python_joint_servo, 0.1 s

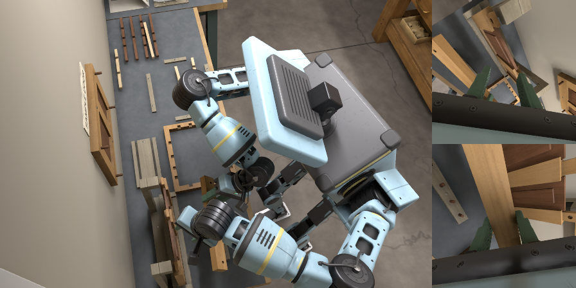R joints 139 7 -103 122 70 -99 45, 440 -20 199, 68 -20 -71, 66 -27 70, 40. L joints 150 28 -104 89 -65 71 -89, 560 77 327, 26 -29 -92, 49 -78 38, 47. Torso joints 410. Base. Camera 636 384 1374, -23 -43 -87, -88 47 0
right.servo_j([2.421, 0.118, -1.795, 2.132, 1.215, -1.726, 0.779])
right.gripper.move(0.040)
left.servo_j([2.621, 0.489, -1.824, 1.554, -1.126, 1.231, -1.548])
left.gripper.move(0.047)
torso.move(0.410)
base.move(0.000, 0.000, 0.000)

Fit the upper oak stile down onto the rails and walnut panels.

right.servo_j([2.565, 0.082, -1.913, 2.129, 1.091, -1.748, 0.818])
right.gripper.move(0.030)
left.servo_j([2.591, 0.377, -1.809, 1.326, -0.964, 1.341, -1.421])
